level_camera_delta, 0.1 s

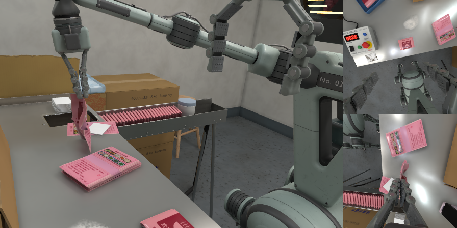R -220 212 706, 15 99 6, -91 16 -37, 2. L 110 76 366, 0 100 0, -56 0 83, 116. Camera 1121, 3 34 94, 100 -9 0

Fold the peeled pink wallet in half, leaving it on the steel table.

R488508495497500507499 L500500500
